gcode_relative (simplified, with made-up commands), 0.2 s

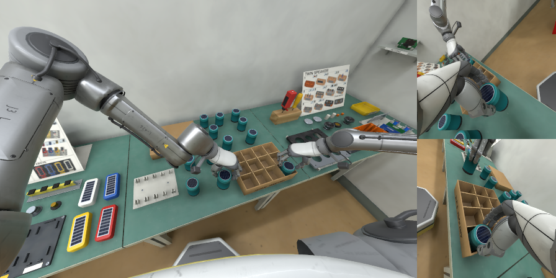R 423 -432 95, 0 0 -100, 50 87 0, 54, tips 13 15 134, 26 84 136, 7 85 136, -11 47 60. L 389 -115 141, 0 0 -100, 14 99 0, 49, tips 13 -16 134, 26 -82 135, 7 -82 135, -11 -46 60. Base. Camera 133 -14 656, 66 -9 -74, -14 -99 0

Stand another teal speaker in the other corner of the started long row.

T1 G91 G1 X9.0 Y3.7 Z16.7 A0.0 B0.0 C0.0 S59.5
T1 M100 (thumb) -1.3 -5.2 -0.1
T1 M100 (index) 0.1 5.4 0.1
T1 M100 (middle) -0.1 5.3 0.1
T2 G91 G1 X-1.0 Y-15.0 Z7.9 A-0.4 B0.4 C7.4 S34.6
